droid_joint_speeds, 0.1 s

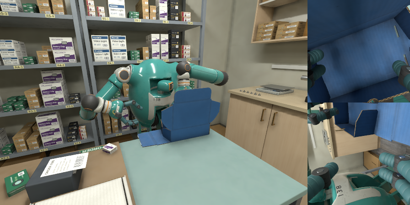R joints 18 48 14 109 -64 95 -58, 354 -237 107, -3 91 -42, 2 -42 -91, 55, tips 0 -37 146, 12 35 147, -12 35 147. L joints 87 31 -57 103 -109 99 -33, 453 -18 102, 25 -9 -96, -46 -89 -4, 92, tips 0 55 146, 12 -54 146, -12 -54 147. Torso joints 477. Base. Camera 1042 -404 392, -89 34 -30, 36 93 -3

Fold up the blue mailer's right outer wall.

[0.00, 0.00, 0.00, 0.00, 0.00, 0.00, 0.00, 0.57, 0.000, 0.000, 0.000, 0.000, 0.000, 0.000, 0.000, 0.000, 0.000, 0.00, 0.00, 0.00, 0.00, 0.00, 0.00, 0.00, 0.27, 0.000, 0.000, 0.000, 0.000, 0.000, 0.000, 0.000, 0.000, 0.000, 0.000, -0.016, 0.102, 0.02]
